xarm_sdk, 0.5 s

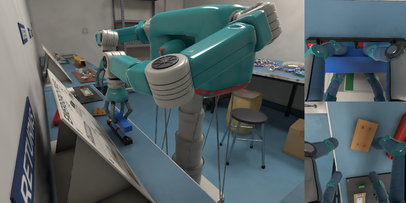R 336 -232 134, 16 3 -99, 71 -70 10, 69, tips 0 -41 123, 41 0 123, 0 41 123, -41 0 123. L 366 -9 66, 2 -3 -100, -73 69 -3, 37, tips 0 25 122, 26 0 122, 0 -26 122, -26 0 122. Base. Camera 562 598 373, -46 -81 -36, -87 50 -1
right.set_servo_cartesian([336.4, -231.9, 134.4, 174.5, -7.5, 45.9])
right.set_gripper_position(464)
right.move_thumb(0.0, -41.1, 122.9)
right.move_index(40.6, 0.0, 123.1)
right.move_middle(0.0, 41.1, 123.1)
right.move_ring(-40.6, 0.0, 122.8)
left.set_servo_cartesian([366.2, -8.9, 65.8, -178.2, -0.5, -133.3])
left.set_gripper_position(248)
left.move_thumb(0.0, 24.7, 121.8)
left.move_index(25.5, 0.0, 122.1)
left.move_middle(0.0, -25.5, 122.1)
left.move_ring(-25.6, 0.0, 122.2)
base.move(0.0, 0.0, 0.0)

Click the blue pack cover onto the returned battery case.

right.set_servo_cartesian([336.4, -231.7, 134.4, 174.5, -7.5, 45.9])
right.set_gripper_position(465)
right.move_thumb(0.0, -41.2, 122.9)
right.move_index(40.6, 0.0, 123.0)
right.move_middle(0.0, 41.3, 123.1)
right.move_ring(-40.5, 0.0, 122.6)
left.set_servo_cartesian([368.2, -26.2, 54.9, -177.9, -1.5, -133.0])
left.set_gripper_position(147)
left.move_thumb(0.0, -2.3, 106.8)
left.move_index(-19.5, -5.0, 83.1)
left.move_middle(1.0, 19.4, 81.1)
left.move_ring(19.4, -5.0, 82.2)
base.move(-0.1, 0.0, 0.0)
